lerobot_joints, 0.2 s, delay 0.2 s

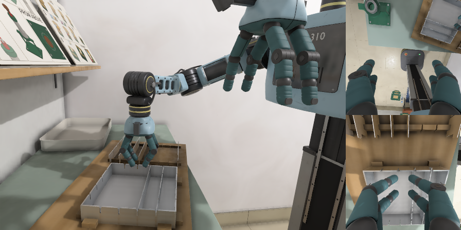R joints 58 31 -66 87 -116 94 66, 503 -135 84, -2 1 -100, -96 28 2, 20, tips 19 -18 131, 19 18 131, -19 18 131, -19 -18 131. L joints 107 54 -81 124 -69 103 -17, 359 169 329, 0 0 -100, 0 -100 0, 112, tips 19 66 131, 19 -66 131, -19 -66 131, -19 66 131. Torso joints 729. Base. Camera 567 438 354, -26 -94 -22, -97 25 5
{"right_j1.pos": 58.4, "right_j2.pos": 30.5, "right_j3.pos": -66.5, "right_j4.pos": 87.1, "right_j5.pos": -116.3, "right_j6.pos": 94.3, "right_j7.pos": 66.3, "right_grip.pos": 18, "right_thumb_x.pos": 18.6, "right_thumb_y.pos": -18.1, "right_thumb_z.pos": 130.9, "right_index_x.pos": 18.6, "right_index_y.pos": 17.9, "right_index_z.pos": 130.8, "right_middle_x.pos": -18.6, "right_middle_y.pos": 18.0, "right_middle_z.pos": 131.1, "right_ring_x.pos": -18.6, "right_ring_y.pos": -18.1, "right_ring_z.pos": 131.1, "left_j1.pos": 106.6, "left_j2.pos": 54.3, "left_j3.pos": -81.1, "left_j4.pos": 124.1, "left_j5.pos": -69.0, "left_j6.pos": 102.7, "left_j7.pos": -17.1, "left_grip.pos": 100, "left_thumb_x.pos": 18.6, "left_thumb_y.pos": 66.1, "left_thumb_z.pos": 131.0, "left_index_x.pos": 18.6, "left_index_y.pos": -66.1, "left_index_z.pos": 131.0, "left_middle_x.pos": -18.6, "left_middle_y.pos": -66.1, "left_middle_z.pos": 131.0, "left_ring_x.pos": -18.6, "left_ring_y.pos": 66.1, "left_ring_z.pos": 131.0, "t1.pos": 729.4, "forward.pos": 0.0, "left.pos": 0.0, "turn_left.pos": 0.0}

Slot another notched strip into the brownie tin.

{"right_j1.pos": 55.5, "right_j2.pos": 47.8, "right_j3.pos": -62.7, "right_j4.pos": 91.1, "right_j5.pos": -112.1, "right_j6.pos": 90.7, "right_j7.pos": 54.0, "right_grip.pos": 18, "right_thumb_x.pos": 18.5, "right_thumb_y.pos": -18.6, "right_thumb_z.pos": 130.8, "right_index_x.pos": 18.6, "right_index_y.pos": 17.9, "right_index_z.pos": 130.8, "right_middle_x.pos": -18.6, "right_middle_y.pos": 18.4, "right_middle_z.pos": 131.1, "right_ring_x.pos": -18.6, "right_ring_y.pos": -18.2, "right_ring_z.pos": 131.1, "left_j1.pos": 106.6, "left_j2.pos": 54.3, "left_j3.pos": -81.1, "left_j4.pos": 124.0, "left_j5.pos": -69.1, "left_j6.pos": 102.7, "left_j7.pos": -17.1, "left_grip.pos": 100, "left_thumb_x.pos": 18.6, "left_thumb_y.pos": 66.1, "left_thumb_z.pos": 131.0, "left_index_x.pos": 18.6, "left_index_y.pos": -66.1, "left_index_z.pos": 131.0, "left_middle_x.pos": -18.6, "left_middle_y.pos": -66.1, "left_middle_z.pos": 131.0, "left_ring_x.pos": -18.6, "left_ring_y.pos": 66.1, "left_ring_z.pos": 131.0, "t1.pos": 729.5, "forward.pos": -0.1, "left.pos": 0.0, "turn_left.pos": 0.0}
